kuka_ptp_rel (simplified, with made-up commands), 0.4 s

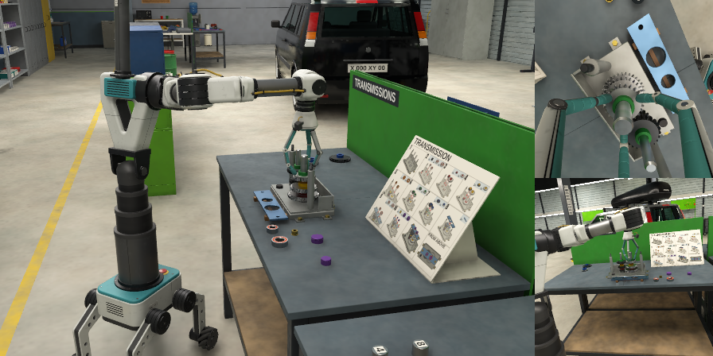R joints 82 140 -81 96 -80 90 68, 68 -696 126, 0 0 -100, 35 94 0, 47, tips 0 -30 199, 26 15 200, -26 15 199. Torso joints 282. Base. Camera -1475 -1380 665, 84 45 -32, 47 -88 0

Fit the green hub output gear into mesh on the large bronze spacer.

PTP_REL {A1 -1.63, A2 0.01, A3 3.99, A4 -1.03, A5 1.48, A6 2.91, A7 -0.26}
GRIP(32.8)
SET_thumb({thumb_x 0.0, thumb_y 7.2, thumb_z -1.8})
SET_index({index_x -10.2, index_y -5.9, index_z -3.2})
SET_middle({middle_x 9.9, middle_y -5.8, middle_z -3.1})
